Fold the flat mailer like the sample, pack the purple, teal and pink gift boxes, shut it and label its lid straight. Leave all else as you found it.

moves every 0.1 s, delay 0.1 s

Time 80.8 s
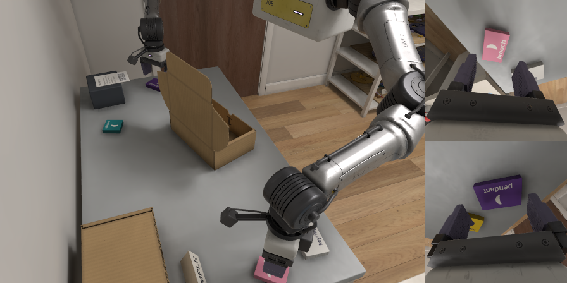C542 R450648511500600500415500552094e448581590 L533644326500600501536499593061e598586374

hold
hold
hold
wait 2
L498500500
L498500499
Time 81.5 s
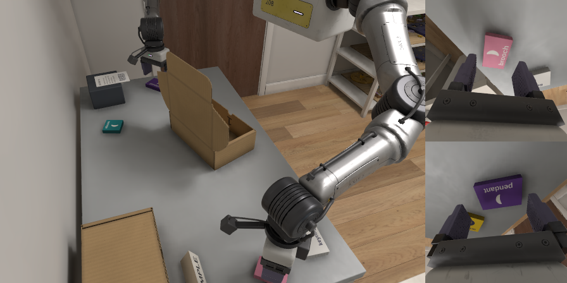C542 R450648511500600500415500553094e448581590 L533648325500600500537500593061e597587374

hold
hold
hold
R498512501
R496524502
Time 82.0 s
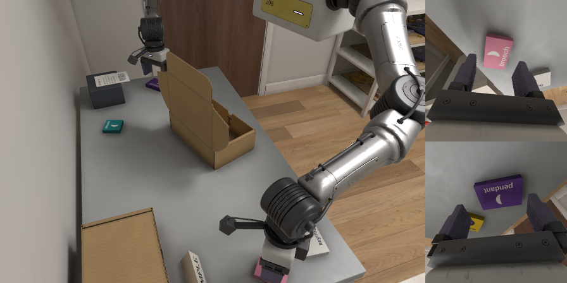C542 R450648511500600500415500553094e448581590 L533648325500600500537500593061e596587375

R498526502
R500520501
R500512500
hold
hold
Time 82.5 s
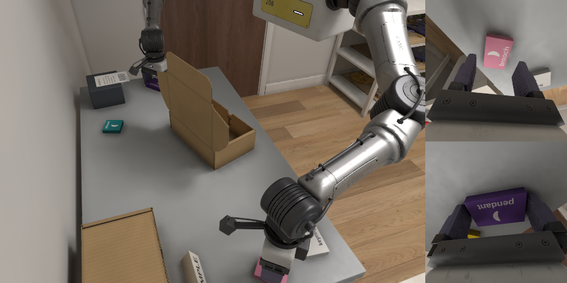C542 R449658512500600500415500553094e449586589 L533648325500600500537500593061e596587375

R500499500500500500497
hold
hold
R500500500500500500497
hold
R500500500500500500497
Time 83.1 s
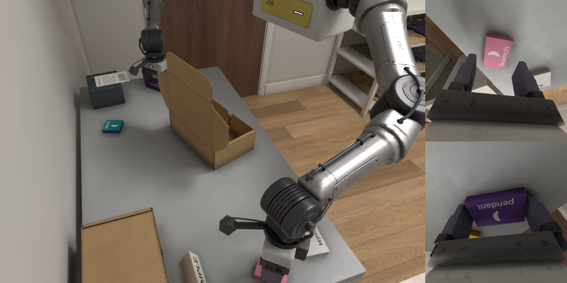C542 R449658511500600500415500552088e449586589 L533648325500600500537500593061e596587375

hold
R500500500500500500497
hold
R500500500500500500497
hold
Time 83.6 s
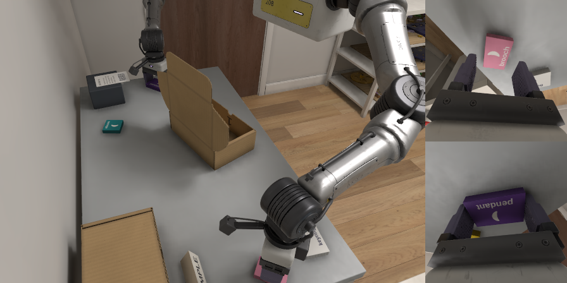C542 R449658511500600500415500552082e449586589 L533648325500600500537500593061e596587375

R500500500500500500497
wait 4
R500484500
R500467499500499500500
R503452493500496500500
R510448484500491500500e491479490
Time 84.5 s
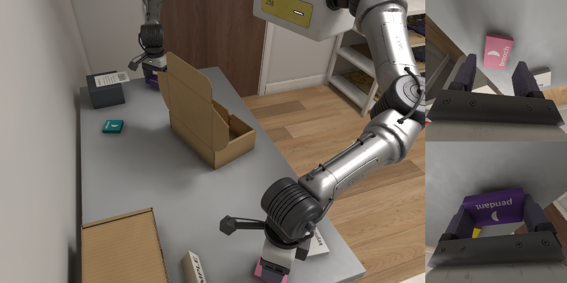C542 R449654511500600500415500552079e449583590 L533648325500600500537500593061e596587375

R521457468500483500500e487486472
R529473455500477500500
R535488447500473499500
R536496445500471499500
R536500445500470500500
